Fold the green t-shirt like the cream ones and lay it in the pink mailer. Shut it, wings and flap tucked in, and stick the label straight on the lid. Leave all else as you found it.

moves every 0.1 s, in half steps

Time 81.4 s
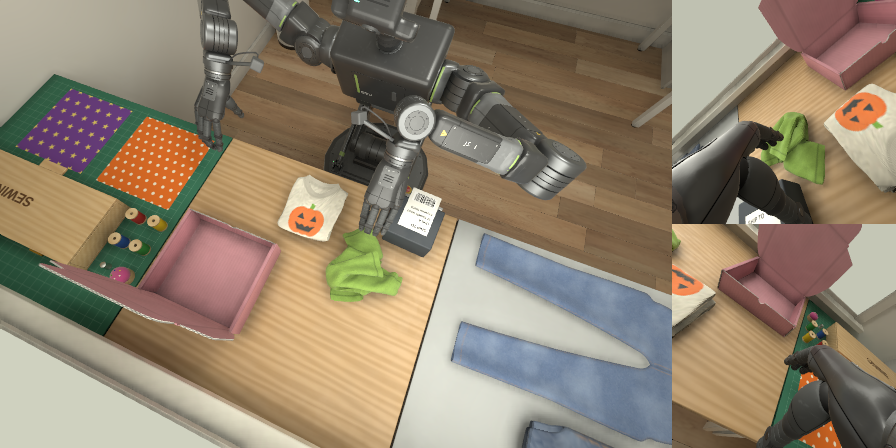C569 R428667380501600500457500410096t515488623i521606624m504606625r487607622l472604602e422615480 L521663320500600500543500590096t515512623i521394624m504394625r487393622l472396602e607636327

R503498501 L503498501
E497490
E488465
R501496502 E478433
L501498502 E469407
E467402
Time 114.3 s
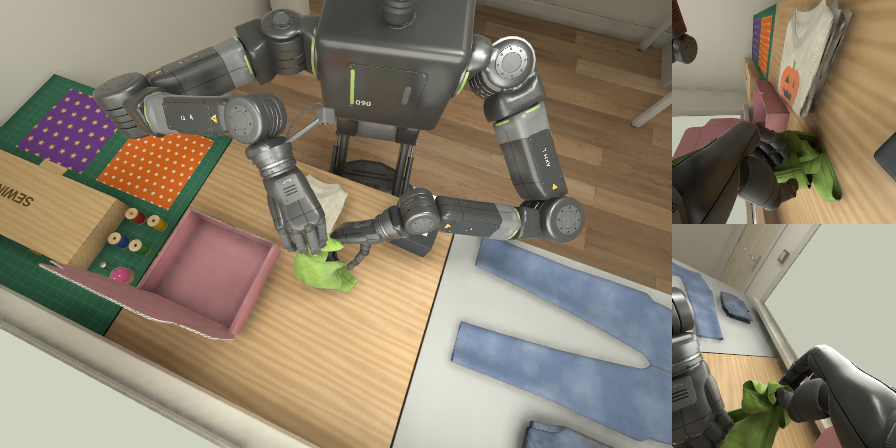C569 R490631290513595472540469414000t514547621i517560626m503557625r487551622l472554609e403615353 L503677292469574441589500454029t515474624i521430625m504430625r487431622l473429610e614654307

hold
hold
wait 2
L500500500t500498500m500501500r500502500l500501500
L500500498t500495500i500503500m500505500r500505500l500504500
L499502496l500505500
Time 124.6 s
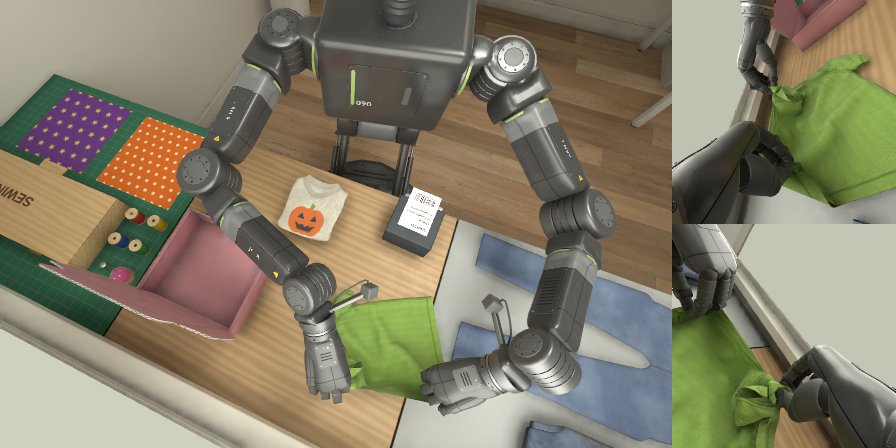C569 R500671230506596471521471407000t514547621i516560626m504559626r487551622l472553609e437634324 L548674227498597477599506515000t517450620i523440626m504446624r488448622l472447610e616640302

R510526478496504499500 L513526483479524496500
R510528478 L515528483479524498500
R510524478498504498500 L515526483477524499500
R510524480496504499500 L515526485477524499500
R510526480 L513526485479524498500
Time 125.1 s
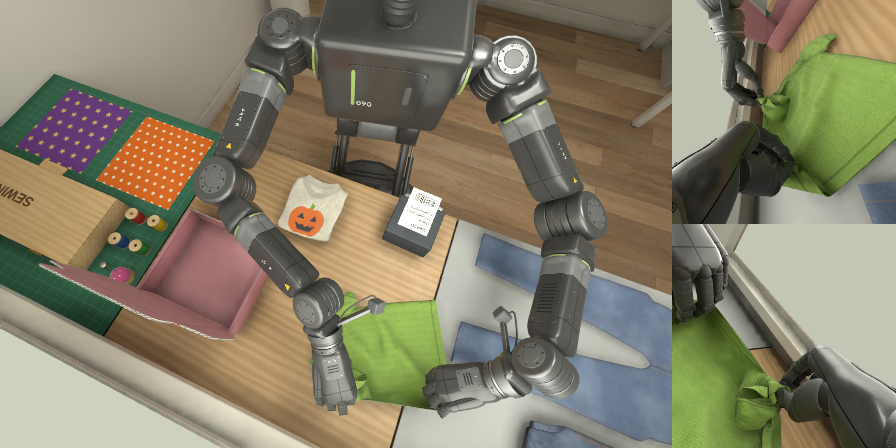C569 R502678224506595469518468407000t514547621i516560626m504559626r487551622l472553609e443638322 L552681222494592461600504493000t517450620i523440626m504446624r488448621l472447610e616644303

R510526480496502501500 L513526485479524498500i497521491
R508526478496504501500 L513528483479526498500
R508524480 L511526485479524498500
R505516487498502498500 L506514491487516498500i500522491
hold
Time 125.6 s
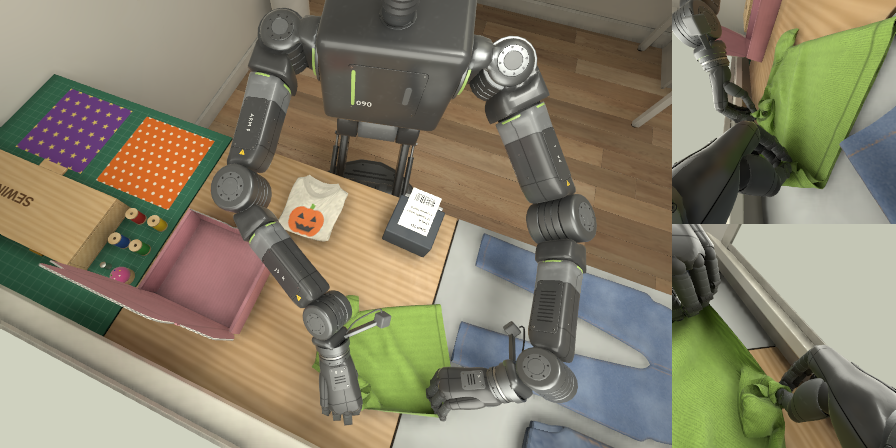C569 R505684218505594467516466407000t513547621i516560626m504559626r487551622l472553609e451641321 L554687218486585449597500474000t516450620i520440626m504446624r488449621l472447610e614647304

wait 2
Lt503477486
L500498502
hold
Rt505522488i503478491m501489495r500501500l500501500
Rt503510496i503485495m501493497r500503500l500503500
Rt502491502i504497498m500500498r500508500l500507500
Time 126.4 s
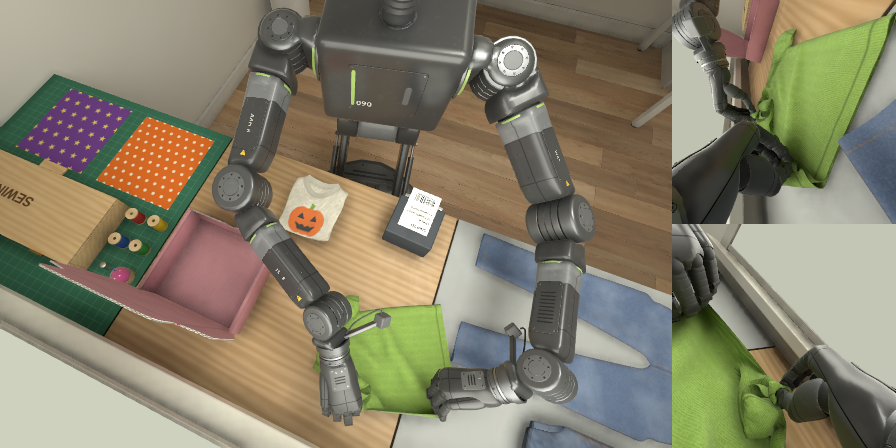C569 R505685218506594466516466407000t514547621i517560626m504559626r487552622l472554609e451642321 L555687218486585449596500473000t517450620i522440626m504446624r488449621l472447610e613647303

Rt501485503i503502499m500502499r500508500l500509500
Rt500484503i503503499m500503499r500508500
Rt500489502r500504500l501505500
Rt500497501 Lr500502499
Rt500501500i500500501
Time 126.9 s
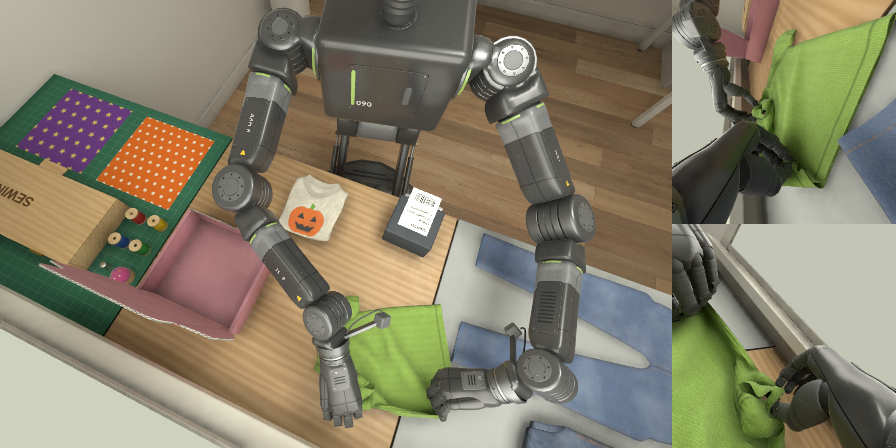C569 R505685218506594466516466407016t515531625i522562625m504562625r487562621l473564609e451642321 L555687218486585449596500473000t517450620i522440626m504446624r488451620l472447610e613647303

Rt500499500i499503501m500503501r500504500l500504500
hold
hold
Rm500501500
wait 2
Rt500496500i500504500m500504500r500504500l500504500
hold
Rl500503500
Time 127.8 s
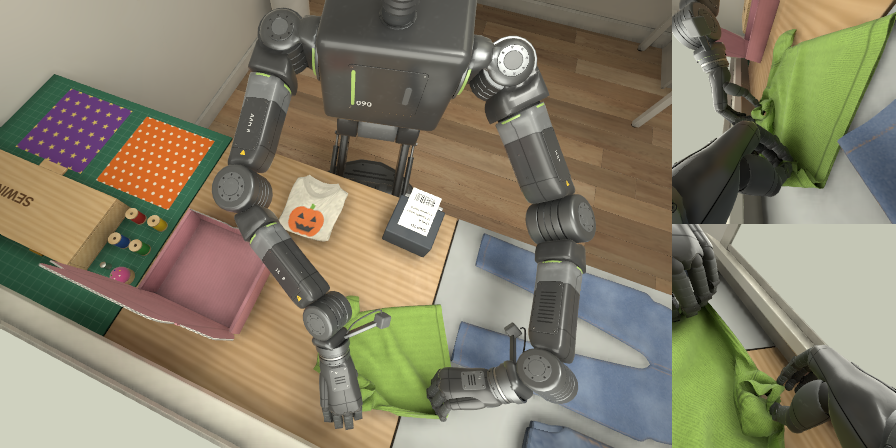C569 R505685218506594466516466407026t515526625i521568626m504568626r487569622l473571609e451642321 L555687218486585449596500473000t517450620i522440626m504446624r488452620l472447610e613647303

hold
hold
hold
Rt500496500i500504500m500504500r500503500l500504500
hold
Rl500503500
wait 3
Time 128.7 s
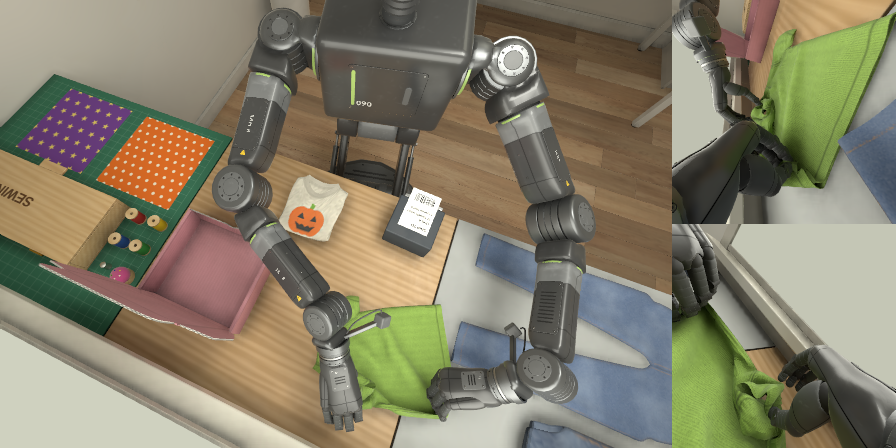C569 R505685218506594466516466407036t514522625i521573626m504573626r487573622l472575609e451642321 L555687218486585449596500473000t517450620i522440626m504446624r488452620l472447610e613647303

R497486507t501497500i500502500m500502500r500503500l500503500e495488497
R495464513
R493444518t500496500i500503500m500503500r500504500l500503500
R492440520t500496500i500504500m500504500r500503500l500503500
R485440528502502500500
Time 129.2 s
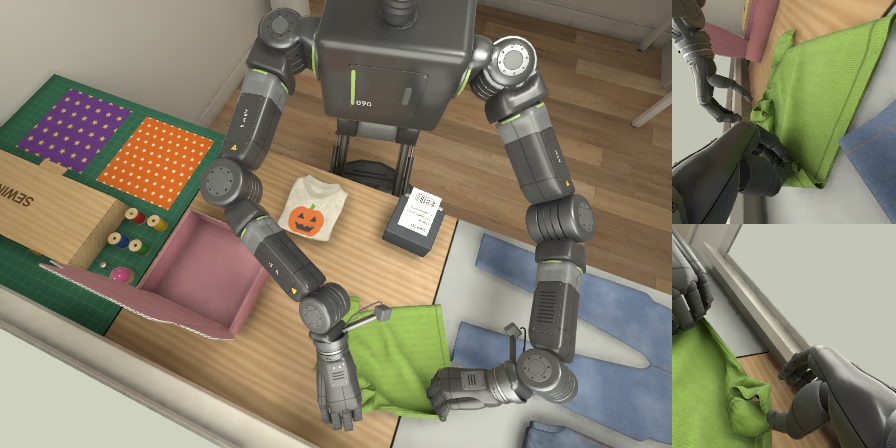C569 R504675221506594466516465407045t515517625i521577626m504577626r487577622l472579609e446638321 L555687218486585449596500473000t517450620i522440626m504446624r488452620l472447610e613647303

R470444543508504500500
R458444555513506502500
R451444561513506502500e442462518
R453446561513506502500
R454446563515506501500
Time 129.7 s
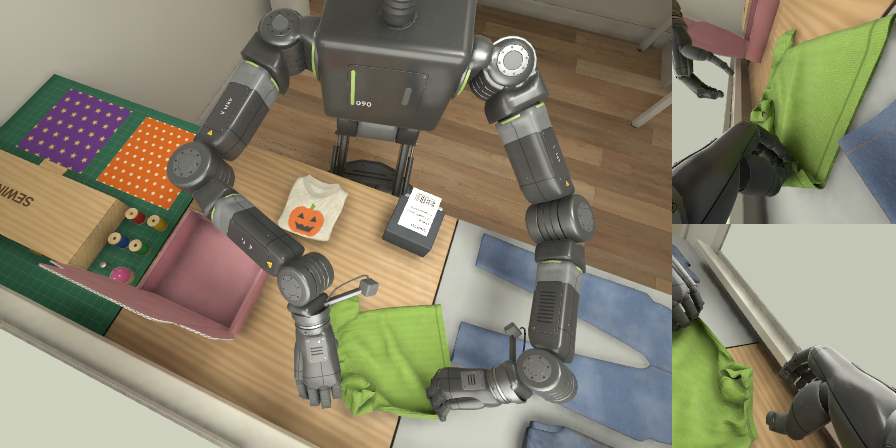C569 R494662234503597474511474404047t515516625i521578626m504578626r487578622l472580609e434630325 L554687218486585449596500473000t517450620i522440626m504446624r488452620l472447610e613647303

R454446563515506501500
R452446563515506503500
R461456549511506502500
R479476527
R494492509
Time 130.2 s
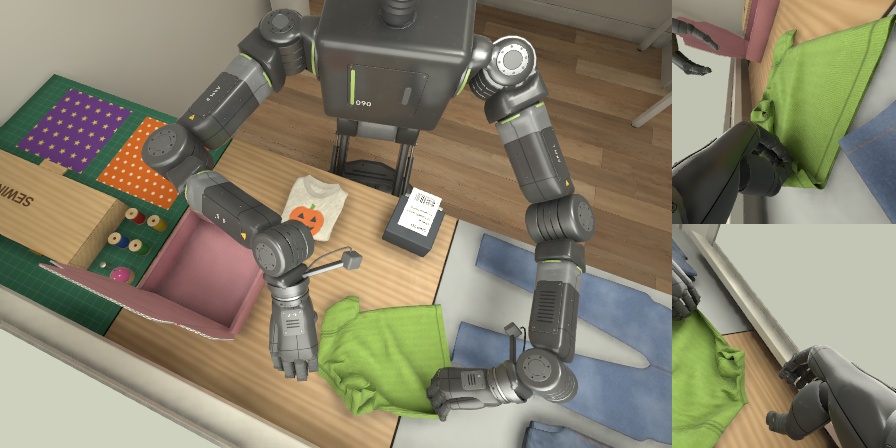C569 R486653245501598482508482402047t515516625i521578626m504578626r487578622l472580609e424624330 L554687218486585449596500473000t517451620i522440626m504446624r488452620l472447610e613647303

hold
hold
R514508491499488506500i500499500m500499500
R530518478499478515500t500501500l500499500
R541528469498470519500
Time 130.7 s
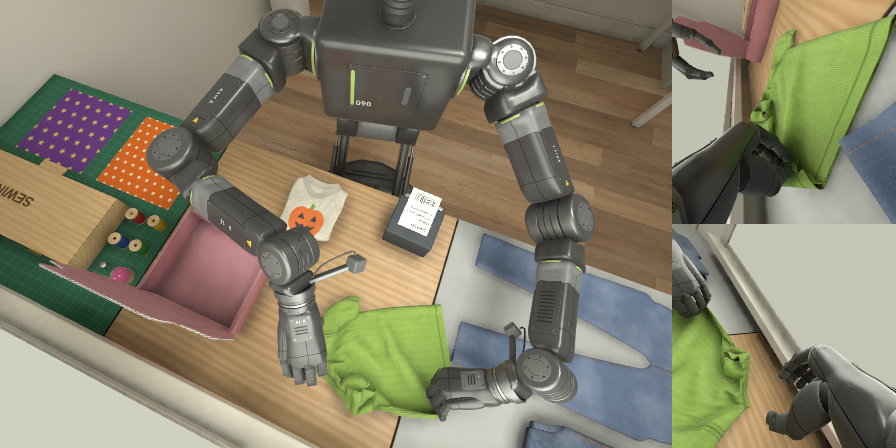C569 R489656242497598482518483403046t515517625i521577626m504577626r487578622l472580609e427624328 L554687218486585449596500473000t517451620i522440626m504446624r488452620l472447610e613647303

R541528469496470519500i500499500m500499500r500499500
R541528471496470519500l500499500
R539526472496470519500t500501500i500498500l500499500
R539526472495470517500m500499500r500499500e540498477
R539526472495470517500l500499500
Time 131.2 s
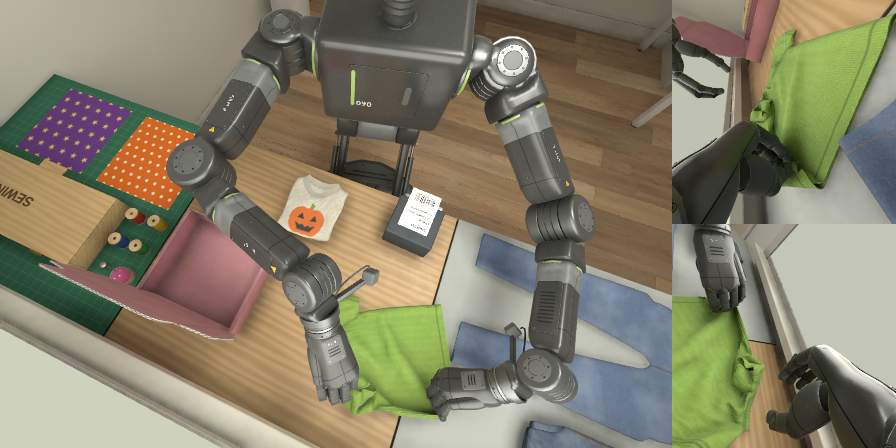C569 R499663234487596477544485412043t515518625i521575626m504576626r487577622l472579609e437625323 L555687218486585449596500473000t517451620i522440626m504446624r488452620l472447610e613647303

R539526472495470517500t500501500m500499500
R539526472495470517500i500498500r500498500l500498500
R530532469495472517500t500502500i500499500m500498500
R526540466493474516500t500502500i500498500m500498500r500498500l500498500
R521544463493476514500t500504499i500497499
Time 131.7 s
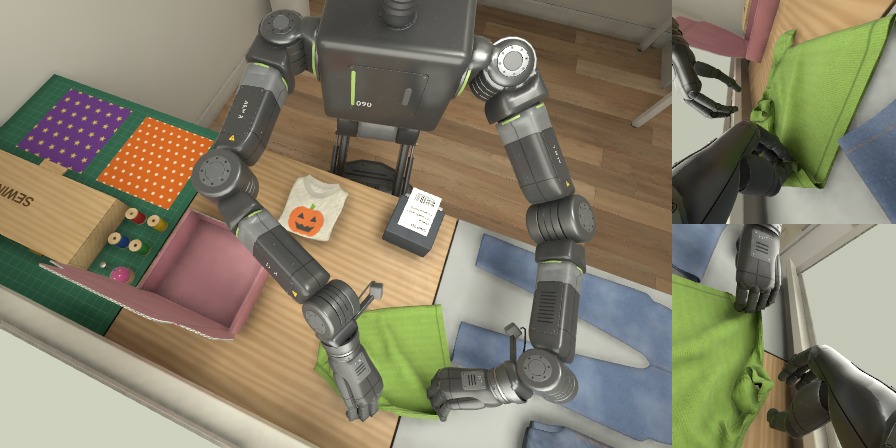C569 R506670227480593470564489424040t515519625i521574626m504574626r487575622l472576609e448626318 L555687218486585449596500473000t517451620i522440626m504446624r488452620l472447610e613647303

R519544465493478514500t500501500i500499500m500499500
R510536478496484509500
R502528491i500501500
R498524498
R498522500
